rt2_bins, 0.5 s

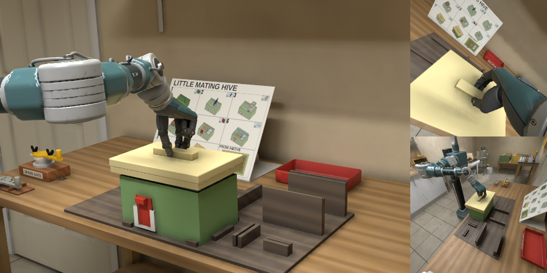R 545 -357 199, 0 0 -100, 100 0 0, 20, tips 15 30 124, 23 65 125, 6 65 125, -10 43 56, -22 42 51. Base. Camera -405 -1173 553, 77 59 -25, 60 -80 -4

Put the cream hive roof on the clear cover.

0 130 127 120 130 129 126 241 128 128 128 128 128 128 128 128 128 128 128 128 128 128 128 128 128 128
